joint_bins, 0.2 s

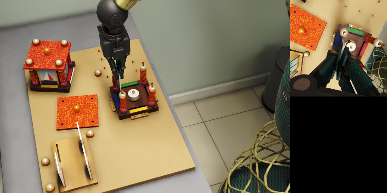R joints 151 4 8 112 -12 -40 94, 683 -179 183, 0 0 -100, -98 -19 0, 3. Torso joints 596. Camera 691 693 1077, -7 -64 -76, -99 11 0

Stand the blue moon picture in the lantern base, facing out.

121 126 127 129 128 136 128 1 128
